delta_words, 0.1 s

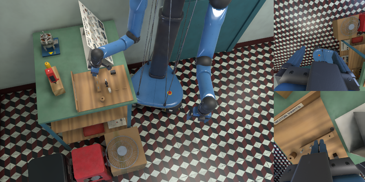R -234 1266 780, -19 98 1, 6 0 100, 8. L 411 1226 453, 0 100 0, -99 0 15, 94. Base. Camera 1356, 4 89 46, 100 -4 0

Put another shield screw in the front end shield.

R left 8 up 23 near 7 tipaway 0 close 8 B500500500
